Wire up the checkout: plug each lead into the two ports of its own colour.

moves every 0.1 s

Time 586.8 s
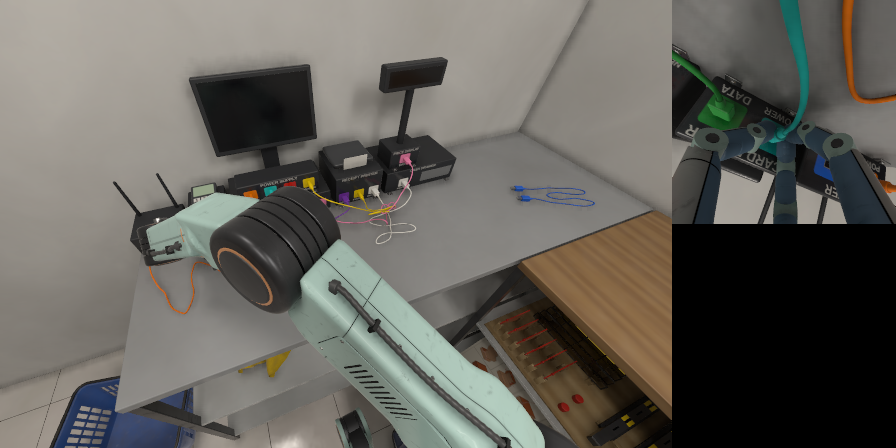C547 R401641370476571566406500465003t500484645i507503646m497504644e483555292 E479547

R500500498i457476444
R500500498m539474444
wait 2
Rt500522488i473484477m526483477
Rt500501500i499500500m501500500
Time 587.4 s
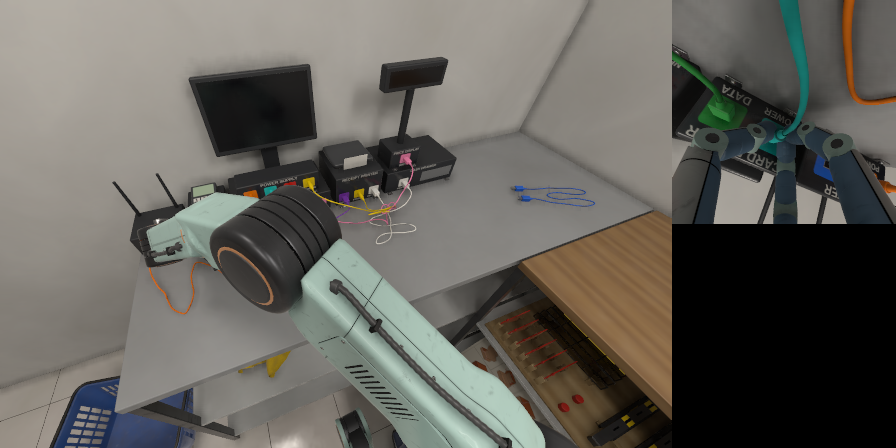C547 R401641369475570567406500465003t500484645i507503646m497504645e484555292 E479547

Rt500498500i502501500m499501500
Rt500496499i503502499m497502499
Rt500497499i503501499m497501499
hold
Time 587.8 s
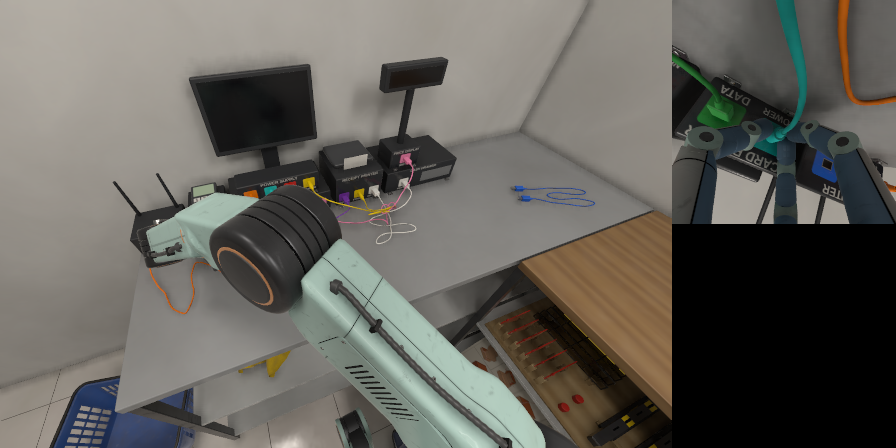C547 R401641369475571566406500465011t500479645i510505646m494506645e484555292 E479547

Ri502501500m497501500
Rt500501501i506504501m492504501
Rt500503501m491504501
Rt500502501
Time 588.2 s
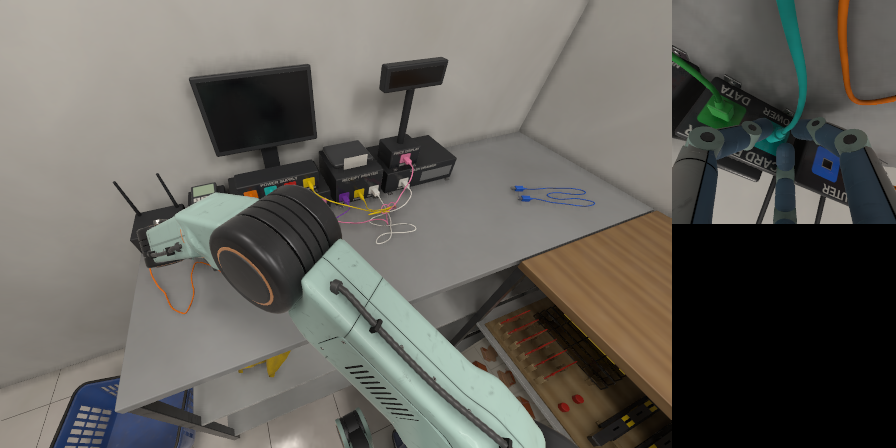C547 R401641369475571566406500465020t500480646i515509647m486509646e484555292 E479547

R501498497
R503494492i501501500m498500501
R509486485499501500500
R518477477497502499500
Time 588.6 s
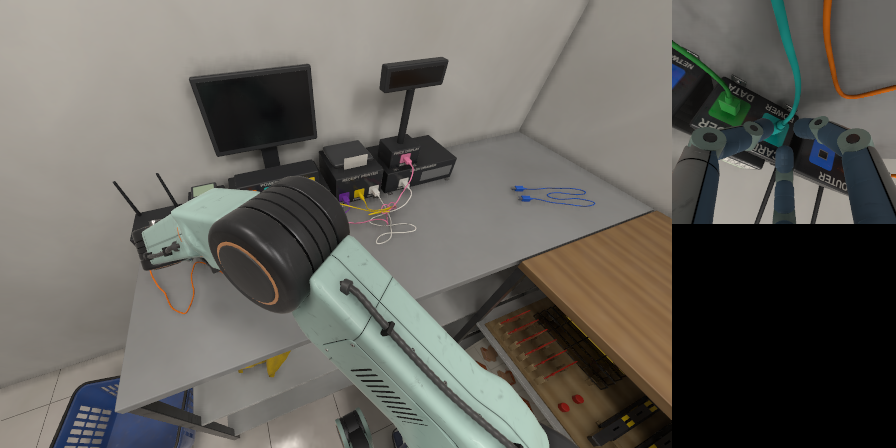C547 R404637364476571566406500465023t500480646i517510647m483510647e486550290 E479547

R528473472496503499500
R537474470494503498500
R546478473493504498500
R553482479493505498500
